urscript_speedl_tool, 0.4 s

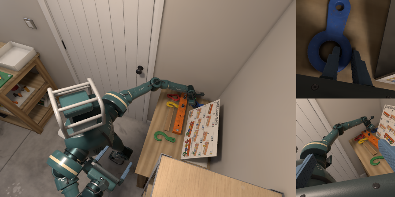R -75 718 182, 47 20 86, 85 18 -50, 110. L 490 1198 752, 41 90 -12, -29 0 -96, 21. Base. Camera 2063, 6 83 56, 100 -7 0

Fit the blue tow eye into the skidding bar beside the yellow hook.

speedl(in_tool([0.000, 0.000, 0.000, 0.00, 0.00, 0.00]), a=5) # right
rq_move(0) # right
speedl(in_tool([0.020, 0.005, -0.072, 0.00, 0.00, 0.00]), a=5) # left
rq_move(255) # left
set_base([0.000, 0.000, 0.000])
